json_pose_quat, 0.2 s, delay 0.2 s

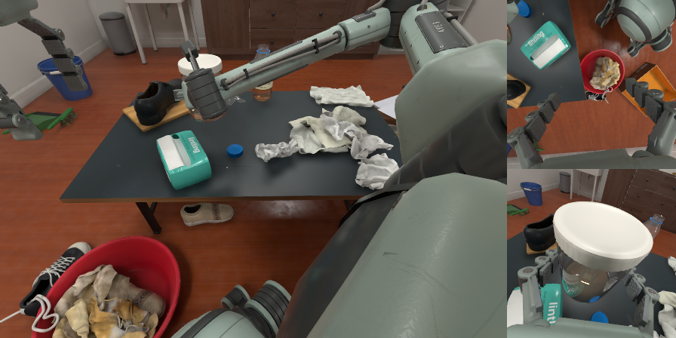R 597 -365 159, 77 -49 -41, -53 -85 0, 96. L 510 -69 262, 0 0 -100, -77 64 0, 116. Camera 125 -58 424, 49 -51 -71, -72 -70 0
{"right": {"position": [0.597, -0.365, 0.159], "rotation": [0.152, 0.806, -0.231, 0.523], "gripper": 0.096}, "left": {"position": [0.510, -0.069, 0.262], "rotation": [0.001, -0.424, 0.906, 0.002], "gripper": 0.116}}

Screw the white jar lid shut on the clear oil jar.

{"right": {"position": [0.587, -0.287, 0.159], "rotation": [0.105, 0.824, -0.159, 0.534], "gripper": 0.086}, "left": {"position": [0.529, -0.107, 0.270], "rotation": [0.001, -0.552, 0.834, -0.001]}}
